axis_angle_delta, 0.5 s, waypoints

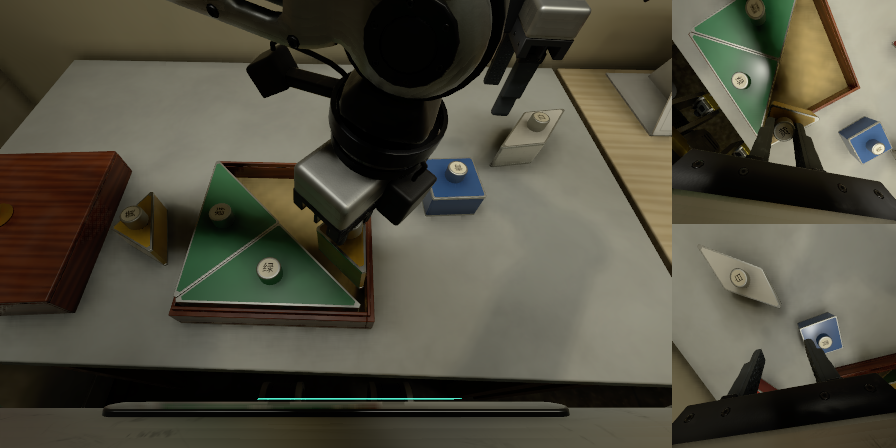R 480 -216 1000, 0 0 -100, -99 10 0, 56. L 278 -14 992, 11 12 -99, 72 -69 0, 27. Base. Head 0 58. Camera 109 0 1258, 53 0 -85, 0 -100 0

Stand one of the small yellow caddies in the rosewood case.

right position: 0.0 0.0 0.0
left position: -0.8 -0.4 -0.6; rotation: -0.35 0.92 0.16 0.3; gripper: 0.0
base: 0.0 0.0 0.0
